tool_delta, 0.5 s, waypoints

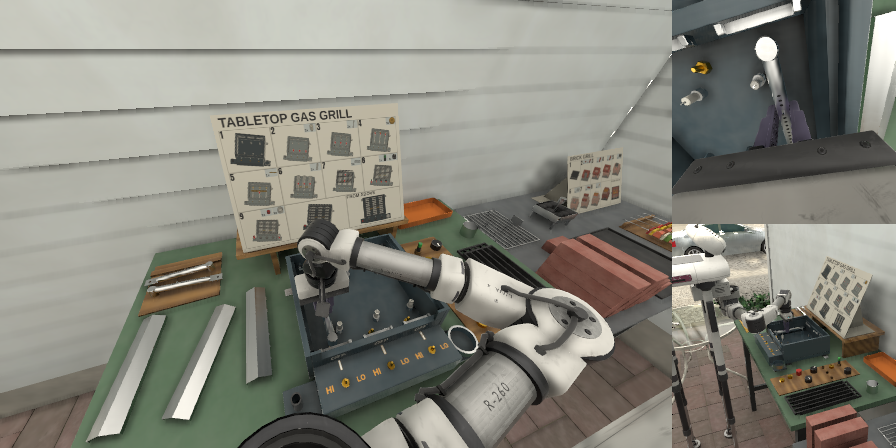R -30 507 307, 1 100 -1, -95 0 -31, 17. Base. Head -19 38. Camera 1441, 0 62 79, 100 0 0

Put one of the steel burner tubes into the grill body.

R500500519500500500483 B500500500
